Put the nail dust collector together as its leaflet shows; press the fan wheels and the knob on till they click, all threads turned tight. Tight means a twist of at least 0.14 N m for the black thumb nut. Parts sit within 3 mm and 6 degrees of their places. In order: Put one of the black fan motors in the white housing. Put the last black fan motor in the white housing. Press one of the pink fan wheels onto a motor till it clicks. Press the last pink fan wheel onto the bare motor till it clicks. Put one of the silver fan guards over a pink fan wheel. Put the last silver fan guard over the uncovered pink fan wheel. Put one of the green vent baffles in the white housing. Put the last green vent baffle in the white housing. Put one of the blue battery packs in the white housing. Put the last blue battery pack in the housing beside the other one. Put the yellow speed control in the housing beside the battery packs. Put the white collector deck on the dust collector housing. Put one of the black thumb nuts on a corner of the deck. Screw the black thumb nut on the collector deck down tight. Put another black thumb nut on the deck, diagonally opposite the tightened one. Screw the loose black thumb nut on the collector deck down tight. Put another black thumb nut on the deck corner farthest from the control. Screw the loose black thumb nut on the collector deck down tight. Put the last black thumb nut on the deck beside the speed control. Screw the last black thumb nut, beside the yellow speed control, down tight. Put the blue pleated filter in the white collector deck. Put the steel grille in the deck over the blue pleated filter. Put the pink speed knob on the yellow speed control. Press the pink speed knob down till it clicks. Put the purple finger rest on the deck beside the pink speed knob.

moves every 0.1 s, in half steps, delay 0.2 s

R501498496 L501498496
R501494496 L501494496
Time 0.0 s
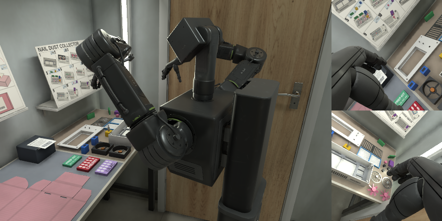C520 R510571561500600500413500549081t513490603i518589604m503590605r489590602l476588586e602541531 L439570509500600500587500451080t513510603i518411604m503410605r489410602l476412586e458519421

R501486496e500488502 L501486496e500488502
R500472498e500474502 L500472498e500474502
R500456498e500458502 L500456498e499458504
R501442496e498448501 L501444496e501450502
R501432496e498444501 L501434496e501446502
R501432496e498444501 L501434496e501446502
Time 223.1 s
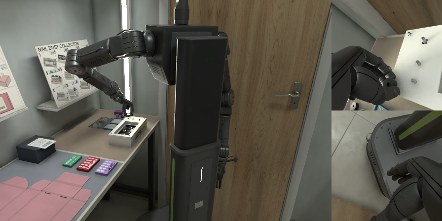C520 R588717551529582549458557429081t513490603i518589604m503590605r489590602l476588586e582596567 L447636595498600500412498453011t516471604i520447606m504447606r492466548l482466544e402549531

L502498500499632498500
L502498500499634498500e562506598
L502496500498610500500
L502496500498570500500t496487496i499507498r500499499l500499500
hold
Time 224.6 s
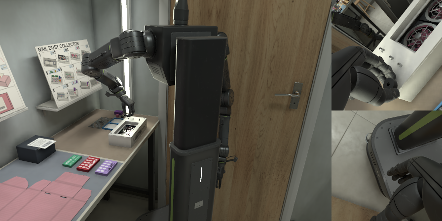C520 R588717551529582549458557429081t513490603i518589604m503590605r489590602l476588586e582596567 L447636595500600501406499533015t514474605i521447606m504445606r492464547l481465543e411552545

L501498496500366498500t500505500i499495500m500495500r500501501l500501501e450476419
L501498496500370498500m500498500r500502503l500500502
L503496497501390496500m501499499r500501505l500501503
L505496497503416497500t499501499l501502505
L507496496503436497500i500501499r500500502
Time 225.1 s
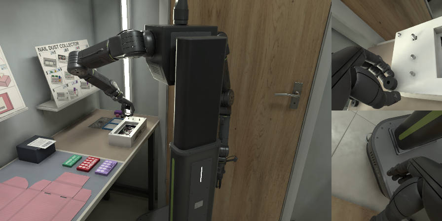C520 R588717551529582549458557429081t513490603i518589604m503590605r489590602l476588586e582596567 L446636595498600499416498446025t513479605i520442606m504442606r492466550l481465545e402546532

L511496497501446496500i500501500r500499503l500500502
L511496497501444496500l500500501
L507498498500420498500r500500502l500500501
L498498500501394502500r500500501
L489498501503372503500r500501501e542618416
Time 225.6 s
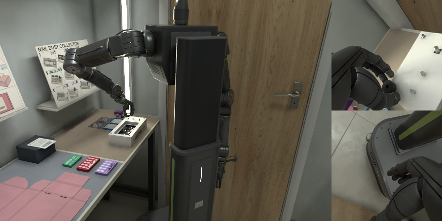C520 R588717551529582549458557429081t513490603i518589604m503590605r489590602l476588586e582596567 L449636594501600498448499415024t512479604i520442606m505442605r492465554l482467549e401550525

L489496503503364503500l501500501e554604450
L493496504505362503500e564596483
L497498503503368503500r500500501
L498498500503404503500
hold
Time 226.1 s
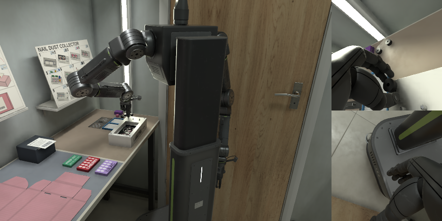C520 R587717551529582549458557429081t513490603i518589604m503590605r489590602l476588586e582596567 L447636595501600499536499407024t512479604i520442606m505442605r492466555l482467550e411571515

hold
L501500496
hold
hold
Lt500496501i500506500m500505500
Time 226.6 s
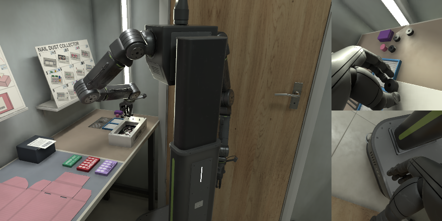C520 R588717551529582549458557429081t513490603i518589604m503590605r489590602l476588586e582596567 L447635595500600500556500417024t512479604i520442606m505442605r492466556l483467550e415576516

L500500498500504500500
L500500498500506500500t500496500i500507499m500505500
L500500498500508500500t500494500i500507500m500505500
L501500496500508500500t500494500i500502500m500500499
L503498497500514500500t500496499i499502499m500502499
L501500496498548500500t501492497i498505498m500504498r500500498l500500499
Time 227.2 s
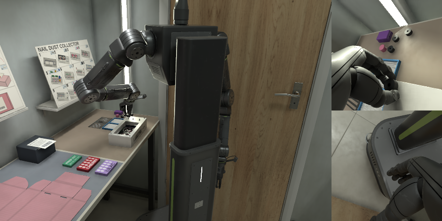C520 R588717551529582549458557429081t513490603i518589604m503590605r489590602l476588586e582596567 L447636595500600500553500415015t512475605i521449606m505447606r492466556l483467550e414575516

L500500498500586500500t501488495i498508496m500508497l500500498e451444490
L500500498500614500500i499509497r500500497
L501498496500626500500t500487496m500508497l501500498
L501498494500628498500r500500498l501500498e446396542
L503498495501624496500r500500498
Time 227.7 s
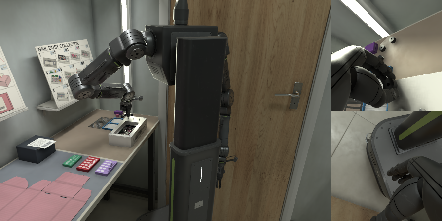C520 R587717551529582549458557429081t513490603i518589604m503590605r489590602l476588586e582596567 L447636595499600499507499400013t513473604i520449605m505447605r492466553l482467548e406565515

L499496498501600496500t502488496r500500498l500500498
L496494499502572499500t505487496i499504499r500500498l500500498
L494494500502552500500e503412587
L493496502501544502500t504489497i499502499r500500498l500500498
L495496503500540502500t502491498m499507498r500500498
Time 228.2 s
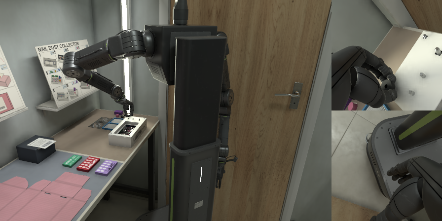C520 R587717551529582549458557429081t513490603i518589604m503590605r489590602l476588586e582596567 L448636594500600500437500422011t512473604i520452605m505447605r492466550l483467545e400543532

L498496501500540500500t500492498l500499499
L498498500498556500500t498490497i498507498r499499499l500499499
L498498500499586498500t498489496m500507497e518550502
L500498500500612498500t497489496i498508497l500499499
L500498500500626498500m501508496r500499499
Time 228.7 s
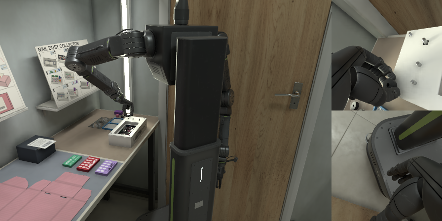C520 R588717551529582549458557429081t513490603i518589604m503590605r489590602l476588586e582596567 L447636595499600500415499447011t516472604i520449606m504447606r492466548l482466544e402547533

L502498500500632498500t496490496e554522580
L501496502499632498500
L501496502498610500500
L502496500498570500500
L502496500
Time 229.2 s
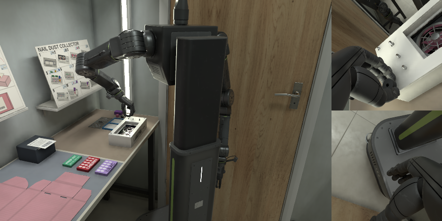C520 R587717551529582549458557429081t513490603i518589604m503590605r489590602l476588586e582596567 L447636595500600501406500533012t515473604i520450605m505447605r492465547l482465543e412552547

Lt496488496i499507498m500507497r500499500
hold
hold
L502498499500500500500
Lt496489497i498506498
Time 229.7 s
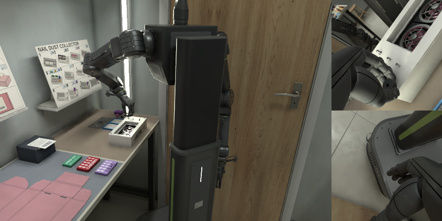C520 R587717551529582549458557429081t513490603i518589604m503590605r489590602l476588586e582596567 L447636595500600500415500553012t514473604i521450605m506447605r492464547l482465543e415552550

hold
hold
L502498500500498500500t497490497i498505499
L504496501500488502500t499496499i499502499m500503499
L504496501500452502500t501500500i500500499m500499500
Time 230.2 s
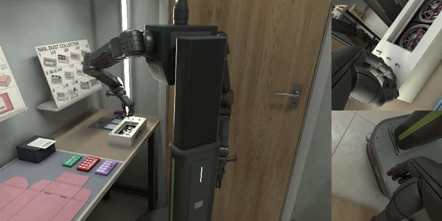C520 R587717551529582549458557429081t513490603i518589604m503590605r489590602l476588586e582596567 L447636595500600501415500553012t513473604i521450605m506447605r492464547l482465543e414552550

L504496499498414500500t500501500i500499500m500499500e457496442
L502498499500384500500t500502500i500499500m500498500
L501498496500370498500t499502500i500498500m500498500e443484414
L501498494500366498500t500503500i500497500m500496500
L501498496500370498500m500498500
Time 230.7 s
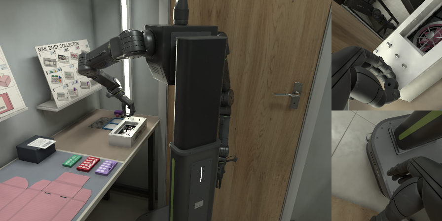C520 R588717551529582549458557429081t513490603i518589604m503590605r489590602l476588586e582596567 L447636595499600500400499507017t514476605i521447606m506445605r492464547l482465543e407551539

L503498497501392496500e472450479
L504496499503418497500i500497500r500501502l500501502e485444509
L505496497503440497500
L509496496501452496500
L510496494501454496500t499500500i499500500r500500503l500500501
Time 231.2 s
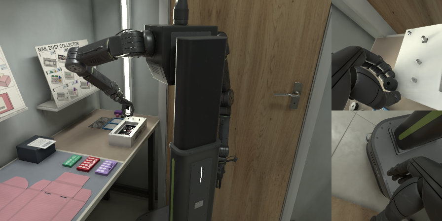C520 R588717551529582549458557429081t513490603i518589604m503590605r489590602l476588586e582596567 L447636595498600500425498434023t514478605i521443606m506442605r492465548l482466544e401541535

L507498496500440498500t499501500i499500500r500500503l500500501
L499498498500414502500r500500503l501502503
L492498500501386502500r500500503e532616405
L489498503503370505500r500500502l501501503e546610431
L491496504505362503500r500500502e559600463
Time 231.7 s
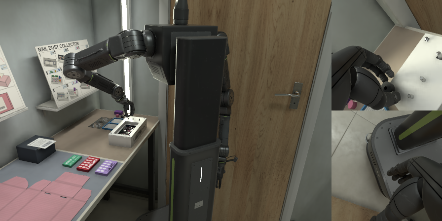C520 R587717551529582549458557429081t513490603i518589604m503590605r489590602l476588586e582596567 L449636594501600498460498409024t513479605i520442605m506442605r492465552l482467547e402557519

L495496503505362503500e568594492
L498496501503380503500r500501501l500500501
L500498498501422502500
Lr500501501
Ll500499501
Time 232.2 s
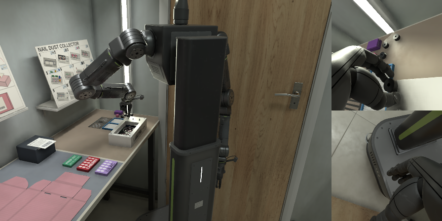C520 R588717551529582549458557429081t513490603i518589604m503590605r489590602l476588586e582596567 L447636595501600500542499409024t513479605i520442605m506442606r492465555l482468549e412572515

hold
hold
L502500499500502500500t500497500i500503500m500503500
L502500499500504500500t500495500i500506500m500506500
L500500498500506500500t500495500
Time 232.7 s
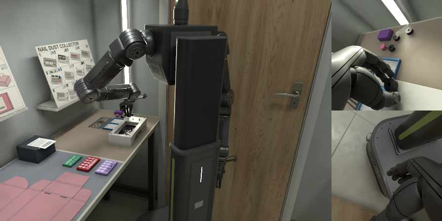C520 R588717551529582549458557429081t513490603i518589604m503590605r489590602l476588586e582596567 L447636595500600500556500417023t513479605i520443606m506443605r492466555l482467550e415575517

L500500498500508500500t500495500i500506500m499501500
L500500498500508500500t500495500
L500498498500514500500t500497499i499503499m500504498
L500498498500548500500t500492497i499504498m500507497r500500498l500500498
L500500498500586500500t500491497i499505498e452446486
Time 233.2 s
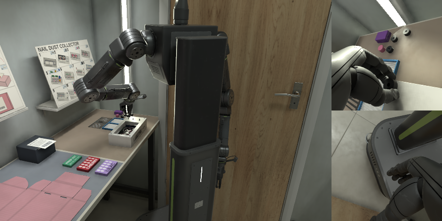C520 R588717551529582549458557429081t513490603i518589604m503590605r489590602l476588586e582596567 L447636595500600499551500414015t513474605i521448606m505445606r492466555l482467550e414575516

L501500496500614500500t500490497m500506498r500500497
L501498496500626498500t500489496i499505498m500506498l501500498
L501498494500630498500t500487496i499506498m500507498r500500498e446396544
L503498497501626496500t501488496r500500498l501500498
L499496498503600497500r500500498l500500498
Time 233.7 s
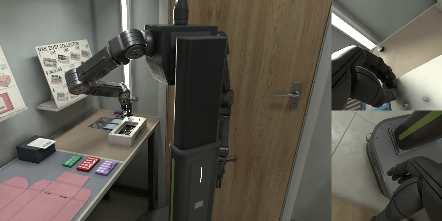C520 R587717551529582549458557429081t513490603i518589604m503590605r489590602l476588586e582596567 L448636595499600499479498402012t512473604i520450605m505446605r492466552l483467547e404561517

L496494501503568497500i499503499r500500498
L496496501502546499500e504410590
L495496503500536502500m500508497r500500498l500500498
L495496503500534502500
L497496503500534502500
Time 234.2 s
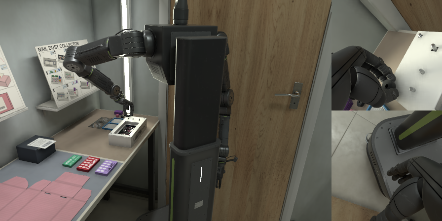C520 R588717551529582549458557429081t513490603i518589604m503590605r489590602l476588586e581596566 L448636595501600500432501427011t513473604i520451605m505447606r492467550l482467545e401540535

L498496500500536500500
L498498500500550500500t497489496i499506498r499499499l500499499
L498498500500578500500
L500498500500606500500
L500496502500624498500t495490497r500499499l500499500e541536558
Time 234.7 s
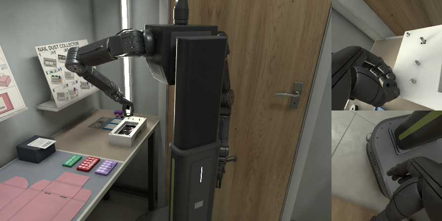C520 R588717551529582549458557429081t513490603i518589604m503590605r489590602l476588586e581596566 L447636595499600500412499453011t516472604i521449605m506447606r491466548l482466543e402547533

L500496502499630498500
L501496502499632498500e562508596
L501496502499614498500
L501496502498574500500
hold
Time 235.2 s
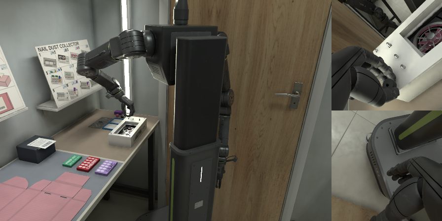C520 R587717551529582549458557429081t513490603i518589604m503590605r489590602l476588586e581596567 L447636595500600501408500538012t514472604i521450605m506447606r492465547l482465543e412551547

L504496501500512502500
hold
hold
L502498499500500500500
hold
